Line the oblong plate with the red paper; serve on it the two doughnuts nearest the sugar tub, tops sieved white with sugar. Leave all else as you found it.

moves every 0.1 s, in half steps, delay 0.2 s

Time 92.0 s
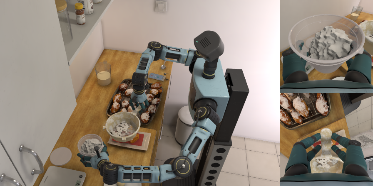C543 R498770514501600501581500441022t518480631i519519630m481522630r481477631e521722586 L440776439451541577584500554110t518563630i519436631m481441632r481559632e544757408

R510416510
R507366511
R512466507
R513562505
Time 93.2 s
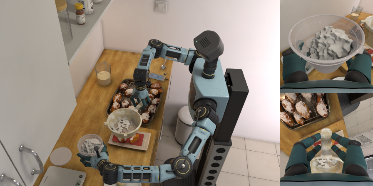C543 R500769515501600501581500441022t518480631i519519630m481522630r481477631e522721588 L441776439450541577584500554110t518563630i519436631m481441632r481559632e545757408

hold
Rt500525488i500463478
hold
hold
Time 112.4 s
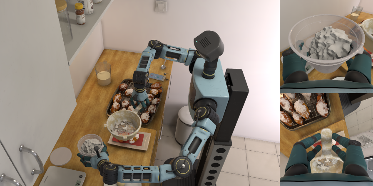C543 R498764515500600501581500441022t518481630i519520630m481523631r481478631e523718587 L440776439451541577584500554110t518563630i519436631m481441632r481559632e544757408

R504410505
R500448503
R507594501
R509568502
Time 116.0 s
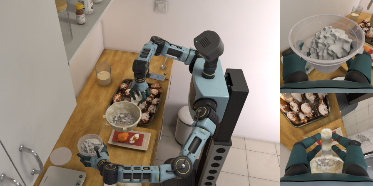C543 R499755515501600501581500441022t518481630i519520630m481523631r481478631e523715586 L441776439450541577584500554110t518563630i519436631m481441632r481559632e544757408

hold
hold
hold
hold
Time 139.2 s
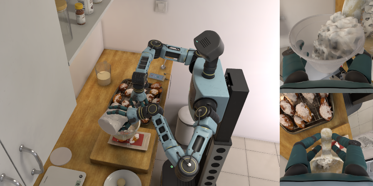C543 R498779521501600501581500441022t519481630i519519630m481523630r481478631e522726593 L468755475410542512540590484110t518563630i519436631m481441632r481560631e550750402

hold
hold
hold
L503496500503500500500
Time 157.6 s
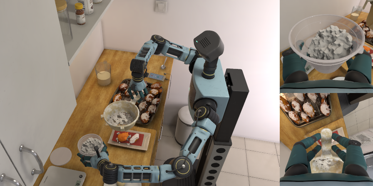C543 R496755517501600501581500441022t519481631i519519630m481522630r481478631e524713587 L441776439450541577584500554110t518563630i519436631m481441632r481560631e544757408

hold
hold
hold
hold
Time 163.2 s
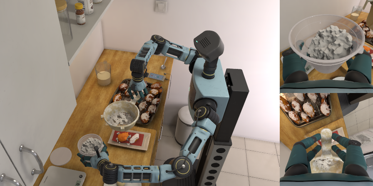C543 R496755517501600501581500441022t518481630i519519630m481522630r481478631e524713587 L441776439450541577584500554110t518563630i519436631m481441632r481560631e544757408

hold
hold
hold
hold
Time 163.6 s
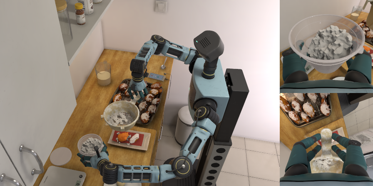C543 R496755517501600501581500441022t518481630i519519630m481522630r481478631e524713587 L441776439450541577584500554110t518563630i519436631m481441632r481560631e544757408

hold
hold
hold
hold
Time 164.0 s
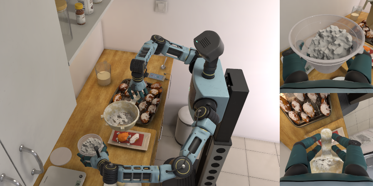C543 R496755517501600501581500441022t518481630i519519630m481522630r481478631e524713587 L441776439450541577584500554110t518563630i519436631m481441632r481560631e544757408

hold
hold
hold
hold
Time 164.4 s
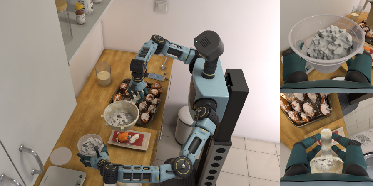C543 R496755517501600501581500441022t518481630i519519630m481522630r481478631e524713587 L441776439450541577584500554110t518563630i519436631m481441632r481560631e544757408

hold
hold
hold
hold
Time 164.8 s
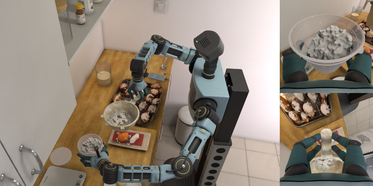C543 R496755517501600501581500441022t518481630i519519630m481522630r481478631e524713587 L441776439450541577584500554110t518563630i519436631m481441632r481560631e544757408

hold
hold
hold
hold
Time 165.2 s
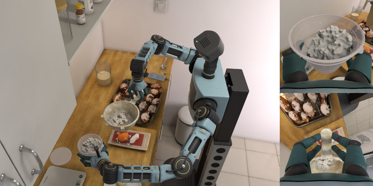C543 R496755517501600501581500441022t518481630i519519630m481522630r481478631e524713587 L441776439450541577584500554110t518563630i519436631m481441632r481560631e544757408

hold
hold
hold
hold
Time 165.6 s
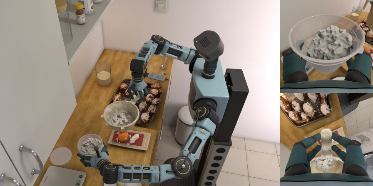C543 R496755517501600501581500441022t518481630i519519630m481522630r481478631e524713587 L441776439450541577584500554110t518563630i519436631m481441632r481560631e544757408

hold
hold
hold
hold
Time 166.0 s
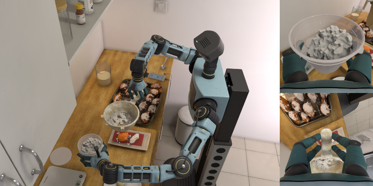C543 R496755517501600501581500441022t518481630i519519630m481522630r481478631e524713587 L441776439450541577584500554110t518563630i519436631m481441632r481560631e544757408

hold
hold
hold
hold
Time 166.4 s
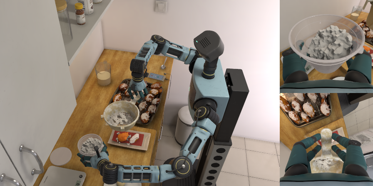C543 R496755517501600501581500441022t518481630i519519630m481522630r481478631e524713587 L441776439450541577584500554110t518563630i519436631m481441632r481560631e544757408

hold
hold
hold
hold
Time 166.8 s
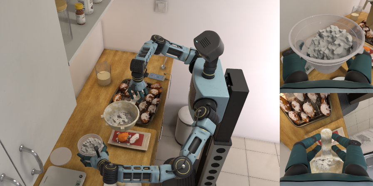C543 R496755517501600501581500441022t518481630i519519630m481522630r481478631e524713587 L441776439450541577584500554110t518563630i519436631m481441632r481560631e544757408

hold
hold
hold
hold
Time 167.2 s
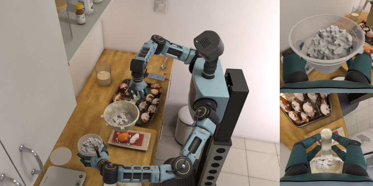C543 R496755517501600501581500441022t518481630i519519630m481522630r481478631e524713587 L441776439450541577584500554110t518563630i519436631m481441632r481560631e544757408

hold
hold
hold
R506618499
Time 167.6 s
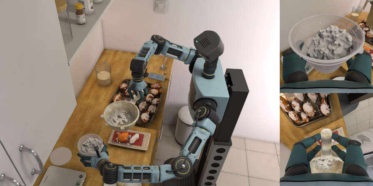C543 R496755517501600501581500441022t518481630i519519630m481522630r481478631e524713587 L441776439450541577584500554110t518563630i519436631m481441632r481560631e544757408

R509698495
R511584496
R508406499
R507442501
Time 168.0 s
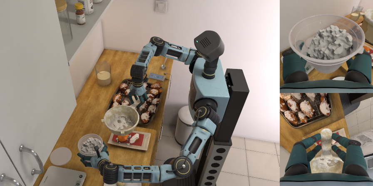C543 R496775516501600502581500441022t518481630i519519630m481522630r481478631e522722587 L441775439450541577584500554110t518563630i519436631m481441632r481560631e544757408

R512588501
R510550503
R505408504
R502446501
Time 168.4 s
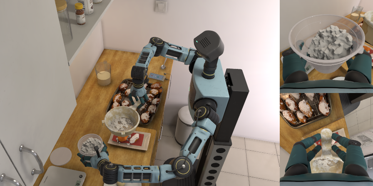C543 R497774515500600501581501441022t518481630i519519630m481522630r481478631e522722587 L441775439450541577584500554110t518563630i519436631m481441632r481560631e545757408

R510590500
R512550501
R506406505
R503444502
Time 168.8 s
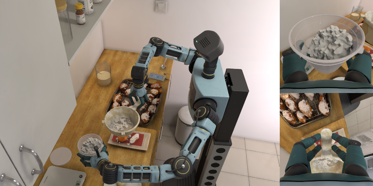C543 R497774515501600501581500441022t518481630i519519630m481522630r481478631e522722587 L441775439450541577584500554110t518563630i519436631m481441632r481560631e545757408

R509590502
R509552502
R505408504
R503446502
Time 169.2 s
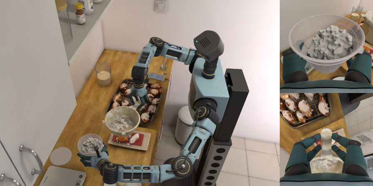C543 R498774515500600501581500441022t518481630i519519630m481522630r481478631e522722587 L441775439450541577584500554110t518563630i519436631m481441632r481560631e545757408

R512590501t501525489i499462478m499459475r499543473
R512552501
R508408503
R503446502
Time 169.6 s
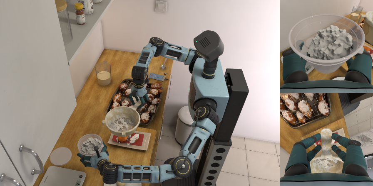C543 R498774515500600501581500441022t518481630i519519630m481522630r481478631e522722587 L441775439450541577584500554110t518563630i519436631m481441632r481560631e545757408

R510590503
R510550503
R506408505
R505446504
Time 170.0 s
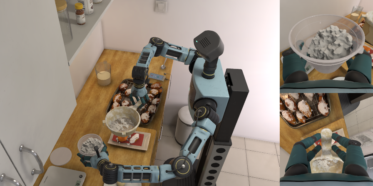C543 R498769515500600501581500441022t519481630i519519630m481522630r481478631e522719587 L441775439450541577584500554110t518563630i519436631m481441632r481560631e544757408

R510590503
R510552503
R505408506
R504446505
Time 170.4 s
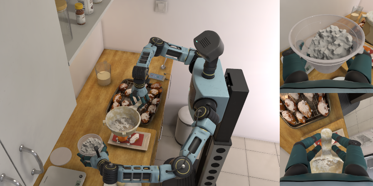C543 R499774515500600501581500441022t519481630i519519630m481522630r481478631e522722588 L441775439450541577584500554110t518563630i519436631m481441632r481560631e545757408

R510590503
R510552503
R506408505
R504446505
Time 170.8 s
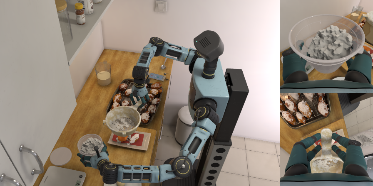C543 R499769515500600501581500441022t519481630i519519630m481522630r481478631e522719588 L441775439450541577584500554110t518563630i519436631m481441632r481560631e544757408

R510590503e494534505
R510552503
R506408505
R503446502
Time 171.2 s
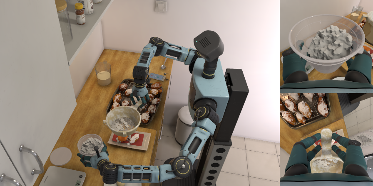C543 R499769515500600501581500441022t519481630i519519630m481522630r481478631e522719588 L441775439450541577584500554110t518563630i519436631m481441632r481560631e544757408

R510592503
R510564503
R506412505
R505336504
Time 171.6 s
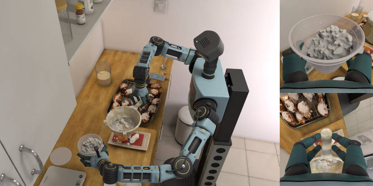C543 R499769515500600501581501441022t519481630i519519630m481522630r481478631e522718588 L441775439450541577584500554110t518563630i519436631m481441632r481560631e544757408

R510384503
R510456503
hold
hold
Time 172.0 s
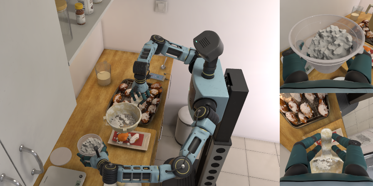C543 R500756516500600501581500441022t519481630i519519630m481522630r481478631e524713587 L441776439450541577584500554110t518563630i519436631m481441632r481560631e544757408

hold
hold
hold
hold
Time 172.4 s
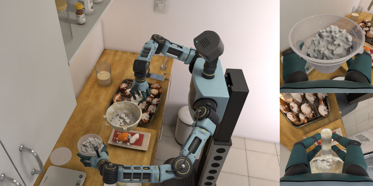C543 R499755516501600501581500441022t519481630i519519630m481522630r481478631e524712587 L440776439450541577584500554110t518563630i519436631m481441632r481560631e544757408

hold
hold
hold
hold
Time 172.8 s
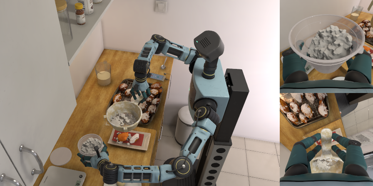C543 R500755516501600501581500441022t519481630i519519630m481522630r481478631e524712587 L441776439450541577584500554110t518563630i519436631m481441632r481560631e544757408

R506498502
hold
hold
hold
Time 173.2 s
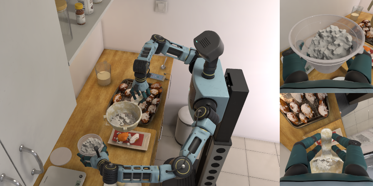C543 R500755516501600501581500441022t519481630i519519630m481522630r481478631e524712587 L441776439450541577584500554110t518563630i519436631m481441632r481560631e544757408

hold
hold
hold
hold
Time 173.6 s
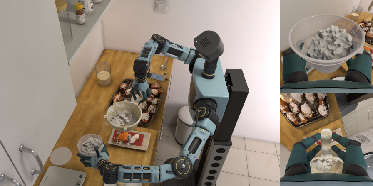C543 R500755516501600501581500441022t519481630i519519630m481522630r481478631e524712587 L441776439450541577584500554110t518563630i519436631m481441632r481560631e544757408

hold
hold
hold
hold
